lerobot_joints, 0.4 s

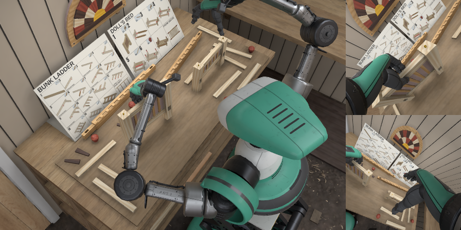R joints 10 137 44 92 126 -85 32, 421 -235 504, 0 0 -100, 100 0 0, 96, tips 15 -12 123, 21 106 124, 4 106 125, -13 107 122, -28 104 102. L joints 102 33 -69 104 70 -86 47, 527 16 252, 0 0 -100, -93 37 0, 12, tips 17 -32 124, 21 -61 126, 3 -57 125, -12 -54 122, -28 -54 109. Torso joints 209. Base. Camera -42 623 1320, 34 -47 -82, -81 -58 0
{"right_j1.pos": 9.8, "right_j2.pos": 137.0, "right_j3.pos": 43.8, "right_j4.pos": 92.3, "right_j5.pos": 125.9, "right_j6.pos": -85.4, "right_j7.pos": 32.4, "right_grip.pos": 100, "right_thumb_x.pos": 14.9, "right_thumb_y.pos": -12.0, "right_thumb_z.pos": 123.1, "right_index_x.pos": 21.1, "right_index_y.pos": 105.6, "right_index_z.pos": 124.2, "right_middle_x.pos": 3.9, "right_middle_y.pos": 106.3, "right_middle_z.pos": 125.3, "right_ring_x.pos": -12.5, "right_ring_y.pos": 106.7, "right_ring_z.pos": 121.6, "right_little_x.pos": -28.1, "right_little_y.pos": 104.4, "right_little_z.pos": 102.2, "left_j1.pos": 102.2, "left_j2.pos": 32.5, "left_j3.pos": -69.3, "left_j4.pos": 104.1, "left_j5.pos": 69.6, "left_j6.pos": -86.0, "left_j7.pos": 47.1, "left_grip.pos": 12, "left_thumb_x.pos": 16.6, "left_thumb_y.pos": -32.3, "left_thumb_z.pos": 123.7, "left_index_x.pos": 21.4, "left_index_y.pos": -60.9, "left_index_z.pos": 126.1, "left_middle_x.pos": 3.1, "left_middle_y.pos": -57.1, "left_middle_z.pos": 125.3, "left_ring_x.pos": -12.3, "left_ring_y.pos": -53.8, "left_ring_z.pos": 121.8, "left_little_x.pos": -27.9, "left_little_y.pos": -53.8, "left_little_z.pos": 109.1, "t1.pos": 209.0, "forward.pos": 0.0, "left.pos": 0.0, "turn_left.pos": 0.0}

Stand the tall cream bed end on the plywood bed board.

{"right_j1.pos": 9.9, "right_j2.pos": 136.8, "right_j3.pos": 43.7, "right_j4.pos": 92.6, "right_j5.pos": 125.8, "right_j6.pos": -85.3, "right_j7.pos": 32.5, "right_grip.pos": 100, "right_thumb_x.pos": 14.9, "right_thumb_y.pos": -12.0, "right_thumb_z.pos": 123.1, "right_index_x.pos": 21.1, "right_index_y.pos": 105.6, "right_index_z.pos": 124.3, "right_middle_x.pos": 3.9, "right_middle_y.pos": 106.3, "right_middle_z.pos": 125.3, "right_ring_x.pos": -12.6, "right_ring_y.pos": 106.7, "right_ring_z.pos": 121.6, "right_little_x.pos": -28.1, "right_little_y.pos": 104.3, "right_little_z.pos": 102.2, "left_j1.pos": 95.8, "left_j2.pos": 46.9, "left_j3.pos": -60.2, "left_j4.pos": 107.4, "left_j5.pos": 88.5, "left_j6.pos": -80.0, "left_j7.pos": 11.6, "left_grip.pos": 0, "left_thumb_x.pos": 16.7, "left_thumb_y.pos": -65.6, "left_thumb_z.pos": 108.0, "left_index_x.pos": 20.5, "left_index_y.pos": -45.9, "left_index_z.pos": 120.7, "left_middle_x.pos": 4.8, "left_middle_y.pos": -47.1, "left_middle_z.pos": 120.9, "left_ring_x.pos": -11.5, "left_ring_y.pos": -47.4, "left_ring_z.pos": 119.4, "left_little_x.pos": -27.8, "left_little_y.pos": -54.2, "left_little_z.pos": 109.1, "t1.pos": 209.8, "forward.pos": 0.0, "left.pos": 0.0, "turn_left.pos": 0.0}
